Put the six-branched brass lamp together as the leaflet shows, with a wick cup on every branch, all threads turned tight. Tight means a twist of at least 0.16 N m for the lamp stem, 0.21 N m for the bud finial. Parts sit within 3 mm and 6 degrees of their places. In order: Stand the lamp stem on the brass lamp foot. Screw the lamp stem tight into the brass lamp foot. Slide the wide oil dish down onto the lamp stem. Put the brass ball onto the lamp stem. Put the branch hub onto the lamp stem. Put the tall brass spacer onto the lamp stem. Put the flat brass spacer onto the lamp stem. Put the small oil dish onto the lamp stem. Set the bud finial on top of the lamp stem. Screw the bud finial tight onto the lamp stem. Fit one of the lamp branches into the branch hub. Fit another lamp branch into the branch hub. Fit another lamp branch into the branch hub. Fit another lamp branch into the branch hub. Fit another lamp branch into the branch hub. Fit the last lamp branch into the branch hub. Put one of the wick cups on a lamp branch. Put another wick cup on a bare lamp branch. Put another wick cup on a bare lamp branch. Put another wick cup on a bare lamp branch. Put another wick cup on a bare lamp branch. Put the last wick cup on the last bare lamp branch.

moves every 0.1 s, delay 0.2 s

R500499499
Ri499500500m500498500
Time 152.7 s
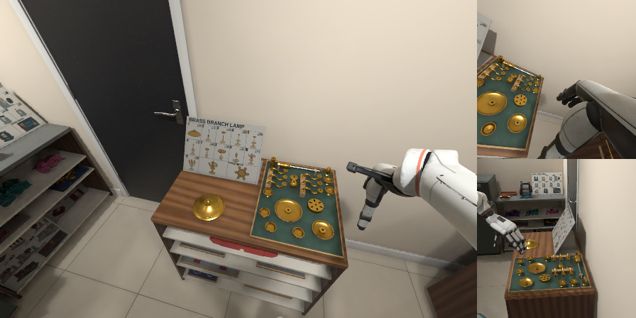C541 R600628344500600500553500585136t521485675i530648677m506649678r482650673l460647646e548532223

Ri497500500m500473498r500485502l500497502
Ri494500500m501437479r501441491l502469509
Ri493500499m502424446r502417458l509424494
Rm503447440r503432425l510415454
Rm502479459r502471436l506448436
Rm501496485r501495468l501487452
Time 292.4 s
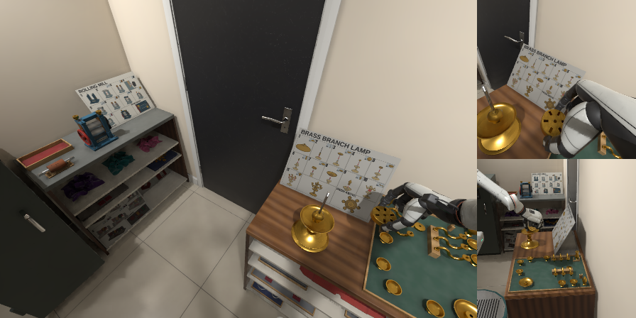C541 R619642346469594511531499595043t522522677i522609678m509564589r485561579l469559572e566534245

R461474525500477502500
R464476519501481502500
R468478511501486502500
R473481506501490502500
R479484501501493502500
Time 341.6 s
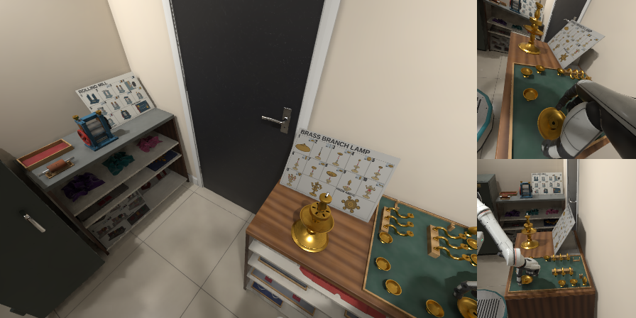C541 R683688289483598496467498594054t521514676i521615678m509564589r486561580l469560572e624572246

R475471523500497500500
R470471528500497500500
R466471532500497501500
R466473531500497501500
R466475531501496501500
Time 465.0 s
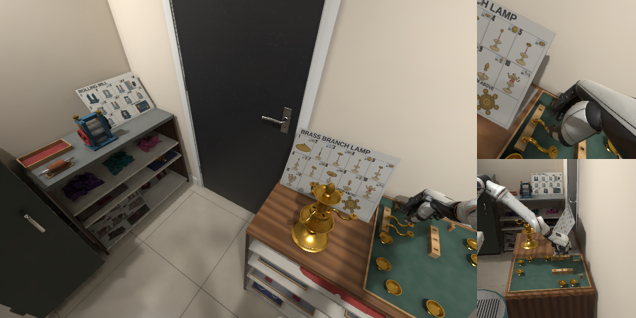C541 R671676365484598513553497585017t521547677i533586678m509586678r486557594l469555585e601558271

hold
hold
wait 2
R499498500
hold
R499499499
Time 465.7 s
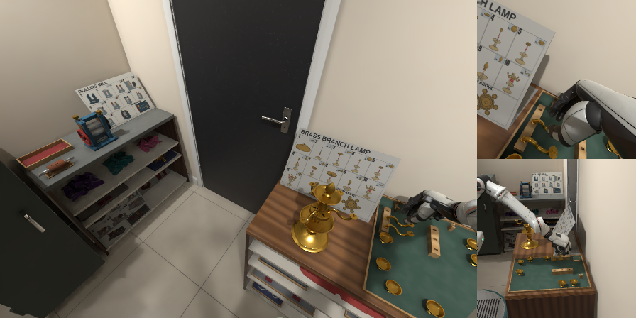C541 R671676366484598514553496585017t521547677i533586678m509586678r486557594l469555585e601558272

hold
hold
R499504499
R499511499
R498515499
R499516499
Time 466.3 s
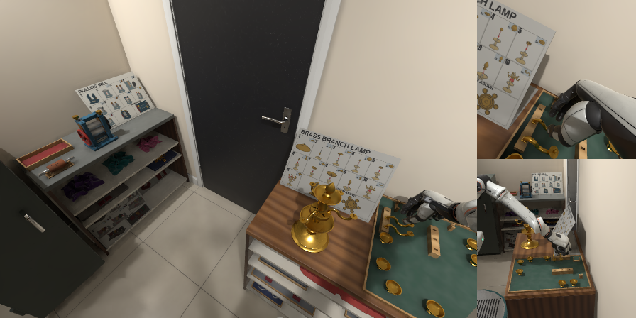C541 R671678366484598514553496585017t521547677i533586678m509586678r486557594l469555585e601559272

R499514499
R499512499
R499511499
R500510499
R500508500
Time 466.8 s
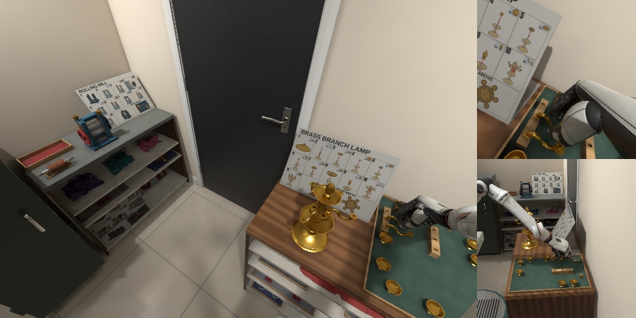C541 R671686365484598514553497585017t521547677i533586678m509586678r486557594l469555585e604562274

R499506500
R499504499
hold
hold
Rt500502500i500498500m500499500
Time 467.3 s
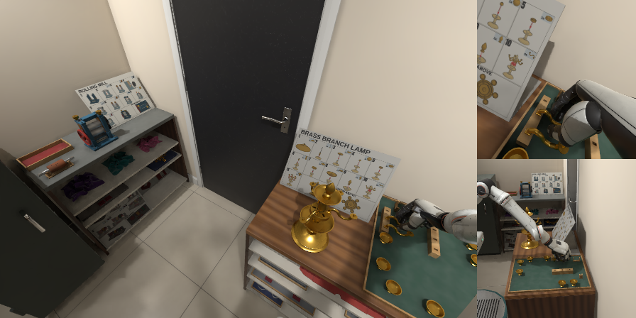C541 R671690365484598514553496585017t521547677i533586678m509586678r486557594l469555585e605564275

R499499500t500506500i500494500m500494500
Ri500494500
Rt500506500i500493500m500494500
Rt500506500i500493500m500494500
Rt500502499i500497499m500499499
Rt501509497i499495498m499497498r500500498l501500498
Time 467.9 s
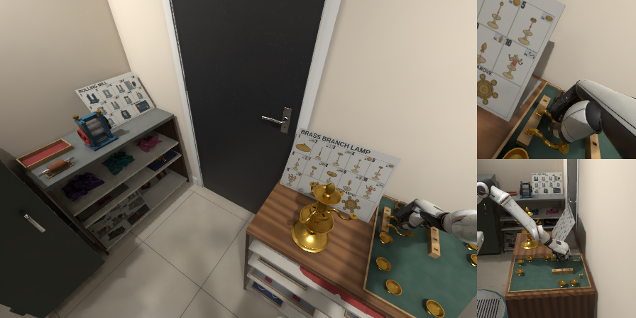C541 R671690366485598514553496585006t521552677i534580679m509580678r486557594l469555585e605565275

Rt502515494i498492496m499494496r500500496l501501496
Rt502519493i498490496m499492496r500500496
Rr500500496l501501496
R500499499r500500496l501501496
Rr500500496
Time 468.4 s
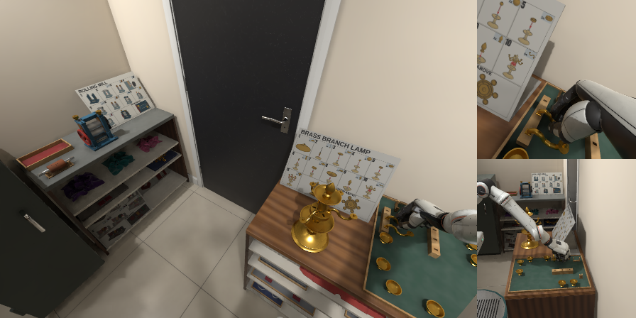C541 R671690366485598514553496585003t521554676i534578679m509579678r486557590l470556582e605565275

Rr500501496l500501497
Rr499501496l500501497
R500496499
R500490499r499501496l500501497
R499486499
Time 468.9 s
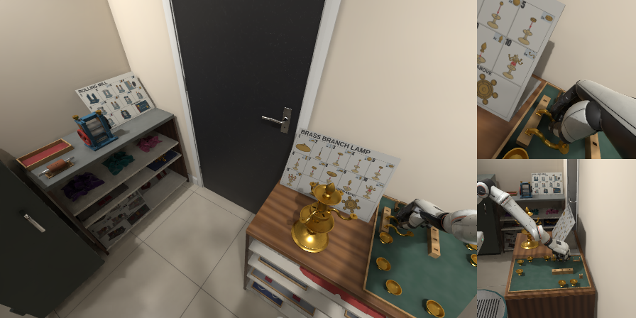C541 R671690366485598514553496585003t521554676i534578679m509579678r486558584l470558576e605565275

R499485499
R499485499i497490496r500502499l500500499
R498483498500501501500
R491480494499502503500
R483478488498504506500r500502499
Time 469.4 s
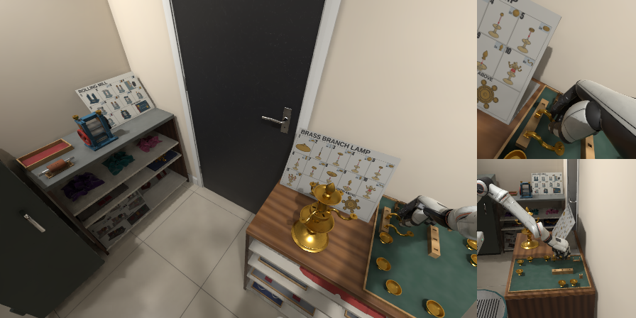C541 R671684365485598514553496585003t521554676i534578678m509579678r486559580l469559573e603561273

R473478482497507510500
R464481477495510514500
R459483475491512516500
R457485474488514516500
R457487475487516515500
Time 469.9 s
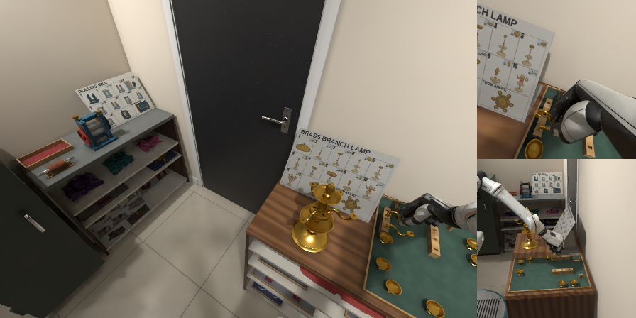C541 R659674358472595513562508578003t521554676i533578678m509579678r486561579l469559572e595551267

R457488476485517513500
R458489477484517509500
R458490479483517505500
R459490480484516502500
R458489481485516497500
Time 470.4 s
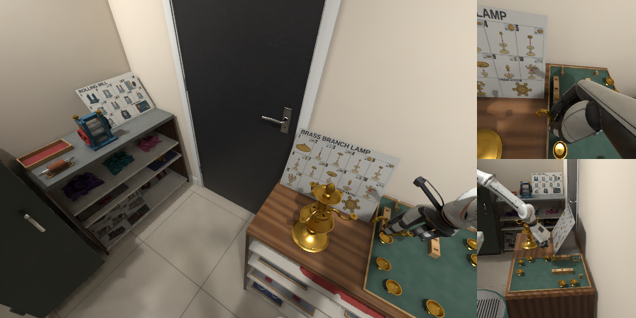C541 R635667344453588504578539549003t521554676i533578678m508579678r486561579l469559572e581541260

R456489481486515494500
R454488481488513490500
R452488481491511486500
R451487483495508484500
R449486484499505483500
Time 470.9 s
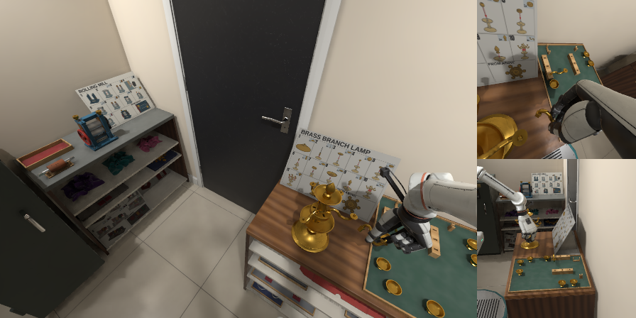C541 R613661333460592497591540512003t521554676i533578678m508579678r486561579l469559572e563534251

R451486487503501483500
R453485492507497485500
R459485499509495488500
R469486506509496492500
R478488511508497495500
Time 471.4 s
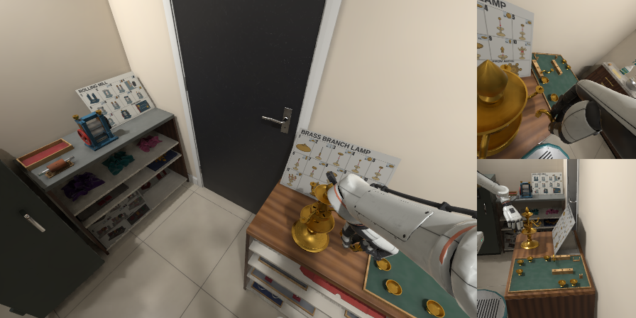C541 R589654326493600504600507504003t521554676i533578678m508579678r486561579l469559572e552531231

R488490512505498498500
R495494510503499500500
R498497505502500500500
R499498501t501517495i498489496
hold
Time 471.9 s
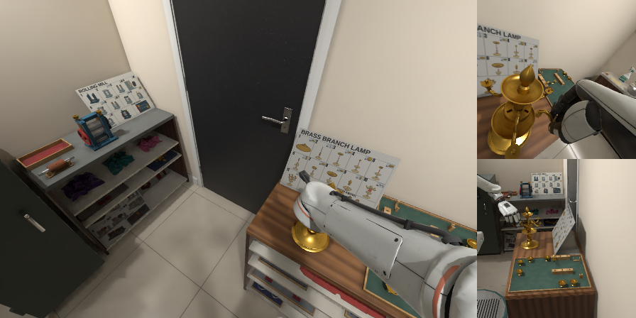C541 R579648332504598517599495509003t521554676i533578678m508579678r486561579l469559572e552531227

hold
hold
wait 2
R501500500
hold
R501500499
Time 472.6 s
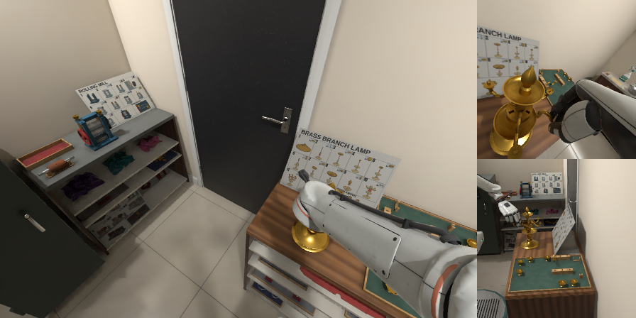C541 R579647332504598518599495509003t520554677i533578678m508579678r486561579l469559572e552531227

R501499499
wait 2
R500500504500501501500
R500500511499502502500
R500500514498502502500
R500500513498502502500
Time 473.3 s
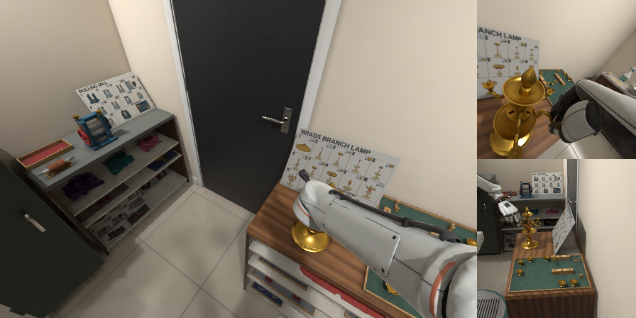C541 R579648333503598518600495508003t520554677i533578678m508579678r486561579l469559572e552531228

R500500509499502502500
R501500504
R501501501
R502502500
R502502500t503518494
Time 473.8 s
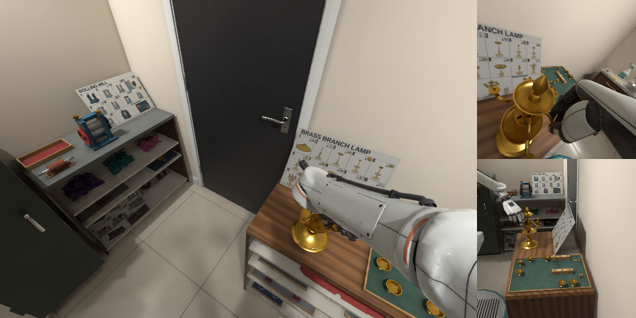C541 R578648339500599515600499505003t520554677i533578678m508579678r486561579l469559572e552531235

R502502500
R501502499
hold
R500501499
R499501499
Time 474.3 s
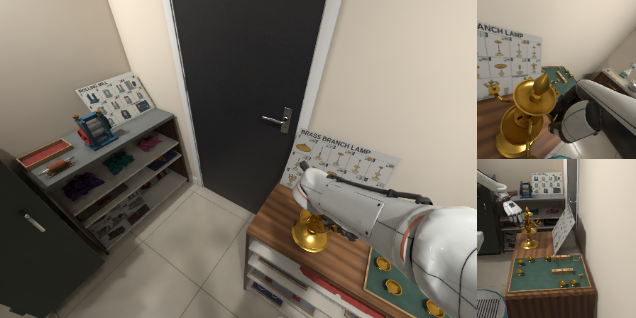C541 R579650339500599515600499505003t520554677i533578678m509579678r486561579l469559572e552531237

R499502499
R500502499
R501502499
hold
hold
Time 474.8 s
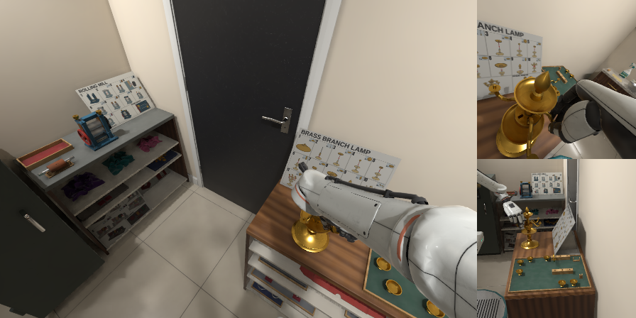C541 R579651339501599515600499505003t521554677i533578678m509579678r486561579l469559572e551531237

hold
R500501499
R500503499
R501503499
R501503499t502513495i499492497m500494497
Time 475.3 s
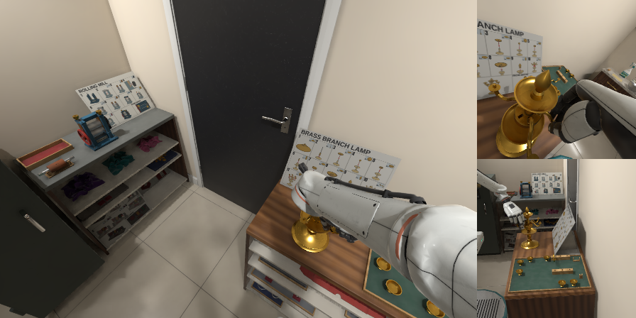C541 R579652339501599515600499505003t521554677i533578678m509579678r486561579l469559572e551531238

Rt501505499i500497499m500498499
Rt500499500i500501500m500501500
R500499499t500499500i499502500m500501500
Rt500499500i499502500m500502500
Rt500498500i500502500m500502500
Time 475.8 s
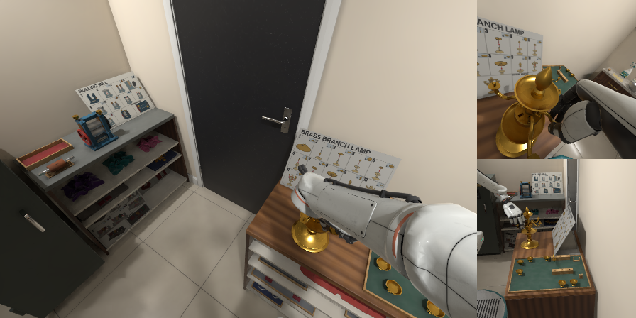C541 R579653339501599515600499505006t521552677i534579678m509580678r486561579l469559572e551532239

Rt500495500i500506500m500505500r500499502l500499502
Rt500493500i500508500m500507500r500500505l500499504
Rt501494500r500497508l501498504
Rt501497500r500499504l501498508
Rr500496506
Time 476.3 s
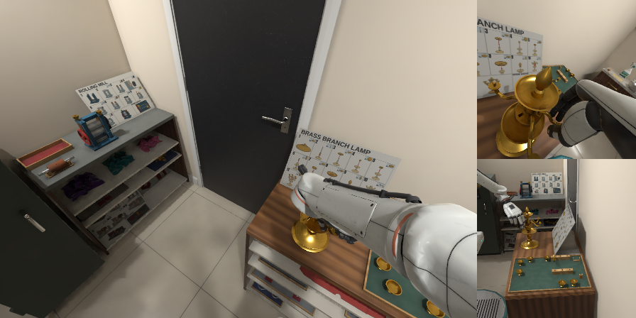C541 R579653339501599515600499505019t520546677i533587678m509587678r486561583l468558575e551532239

R501498499r500498507l500500504
R501490499r500498505l501500502
R502480499t500503500i500499500m500499500r500500503l501499502
R507471498500498500500t500502500i501498500m500498500l501500502
R516471494500496500500l500500501
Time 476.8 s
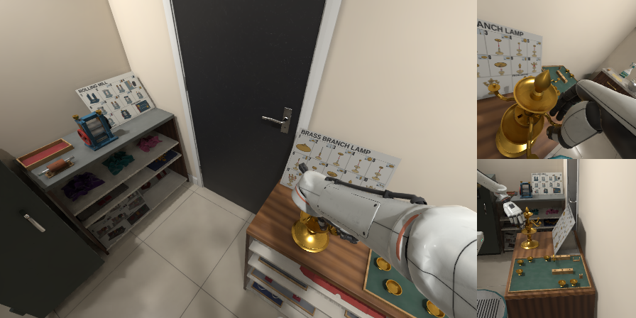C541 R579650339501599515600499505023t521544677i533588678m509588678r486556593l469556583e552531238

R532484490500493500500
R546500488501489500500
R552511490501487500500
R552515492502486499500
R552517497502485499500
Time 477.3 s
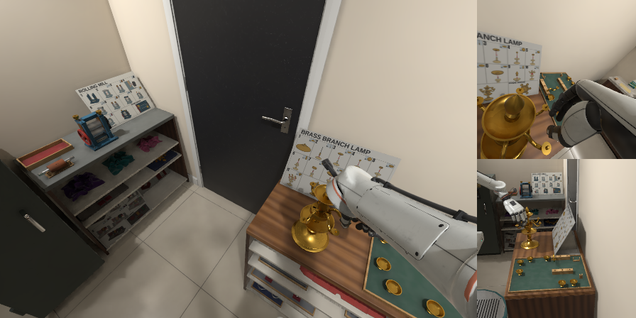C541 R594642336497599515598500519019t521546677i534586678m509587678r486557594l469556584e551531225

R548516500502485499500
R543515503502486498500
R535511504502489498500
R531509505502490499500
R526507505502492499500
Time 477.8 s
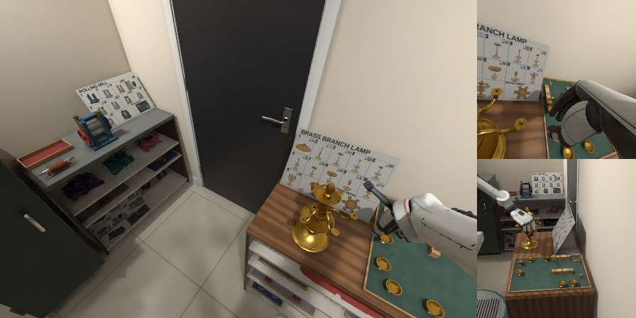C541 R619651336493599515589500546019t521546677i534586678m509587678r486557594l469556584e552531232

R522505504501494498500
R518504503501495498500
R516504503501495499500
R515504503501496500500
R515505503501496500500
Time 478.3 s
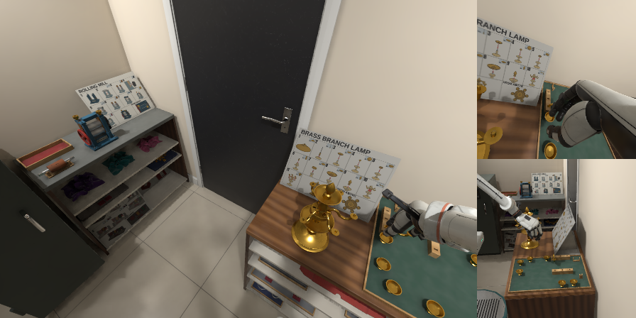C541 R631656339491598515581498558019t521546677i534586678m509587678r486557594l469556584e560532242

R515505504501495499500
R515506505501495499500
R515506507501494500500
R519509509501493500500
R524511513501491500500
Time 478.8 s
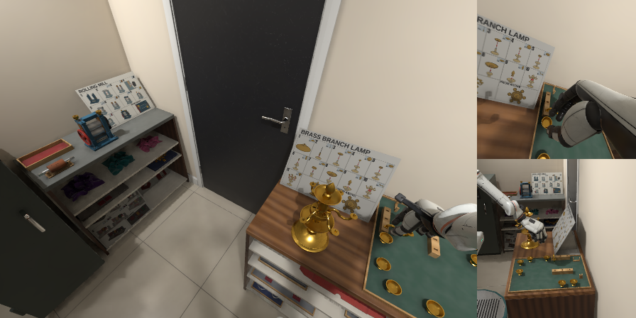C541 R639659342489598515575498566019t521546677i534586678m509587678r486557594l469556584e567534248

R528513515501490500500
R531517518501490500500
R533521519501489500500
R530521516502491500500
R524519511502494499500
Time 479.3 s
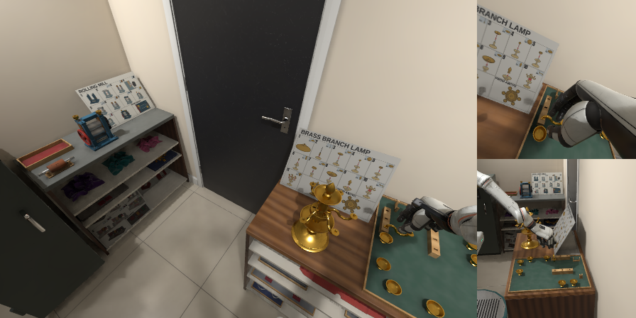C541 R654667351486598513562498579019t521546677i534586678m509587678r486557594l469556584e582541258

R517516506502496499500
R512513504501497499500
R506507502
R502502500501500500500
hold
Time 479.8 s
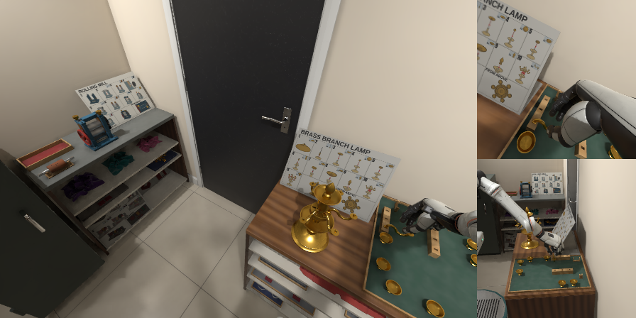C541 R664677355484598513553497585019t521546677i534586678m509587678r486557594l469556584e596552266

hold
hold
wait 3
R498499499
hold
hold
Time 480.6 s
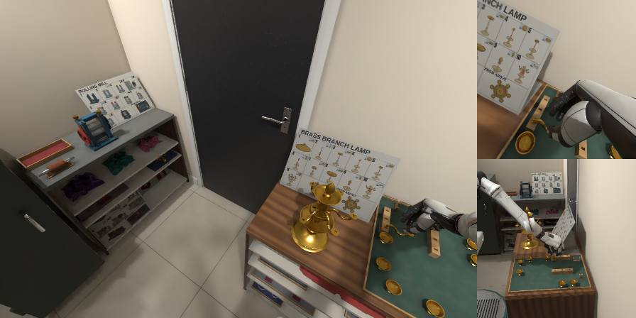C541 R665677356484598514553497585019t521546677i534586678m509587678r486557594l469556584e597552267

R500500500
R499507500
R499515499500499499500
R499520499
R499522499
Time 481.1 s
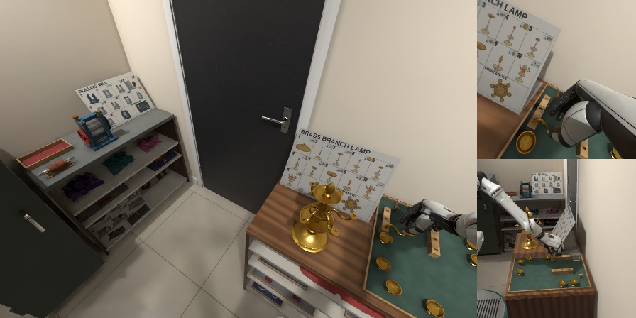C541 R664679356484598514553497585019t521546677i534586678m509587678r486557594l469556584e598553267

R499519499
R499514499t500504500i500496500m500497500
R500508499t500506500i500494500m500495500
R499504499t500506500i500494500m500494500
Rt500506500i499493500m500494500
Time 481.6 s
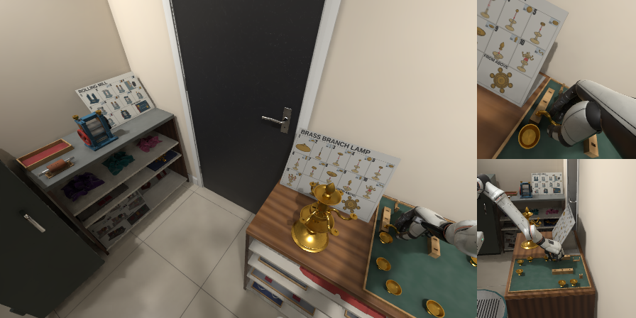C541 R664689356485598513552496585015t521548677i534584678m509585678r486557594l469556584e602558270

Rt500505500i499493500m500494500
R500499500t500501499i500499499m500498499
R500500499t500508497i499495498m500497498r500501499l501500499
Rt501515495i498493497m500495497r500500496l501501496
Rt502519493i498490496m499492496r500500496
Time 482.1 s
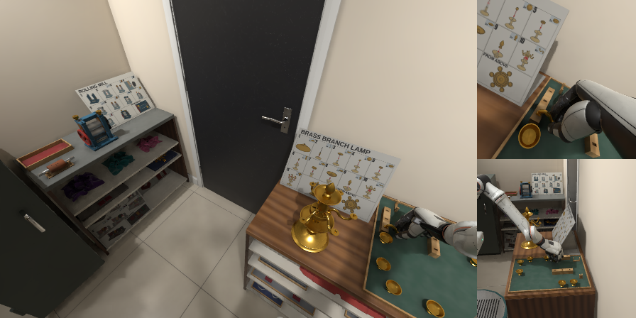C541 R664690356485598514553496585006t521552677i534579679m509579678r486557594l469556584e602558270

Rr500500496l501501496
Rt501518494i498490496r500500496l501501497
Rr500500496l500501497
R500494499r499501496l500501497
R500488499r499501496l500501497
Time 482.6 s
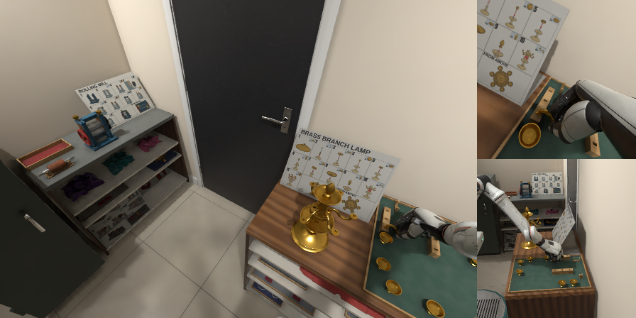C541 R664690356485598514553496585003t522554676i534579678m508578678r486557587l470557578e602558270

R500484499500501500500
R499482499500502500500r500501497l500501497
R498476499500504500500
R495469497500507500500r500502498l500501498
R490459494500511500500
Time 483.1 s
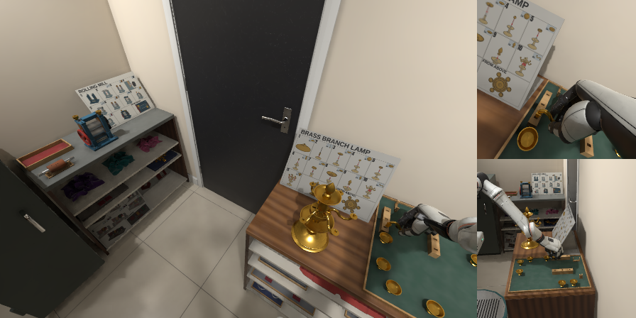C541 R664683355485598514555496584003t521554676i534578678m508579678r486558582l469559574e599555269

R484456490499514500500r499502498
R482464489499513500500
R482475489500511500500
R483482490499509500500
R484485491499508500500
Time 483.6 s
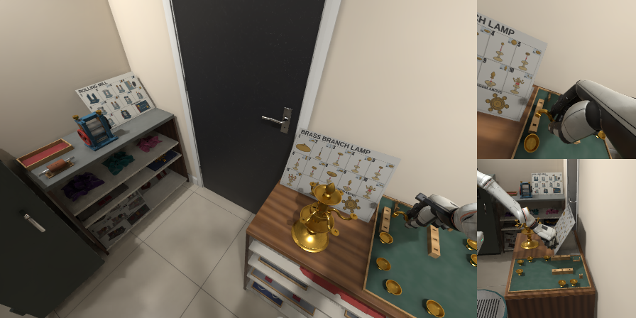C541 R658664351489598517572496569003t521554676i534578678m508579678r485560580l469560572e584542260

R484488491499508500500
R485491491499507500500
R486491493500506500500
R487492494500506501500
R487493494499506501500
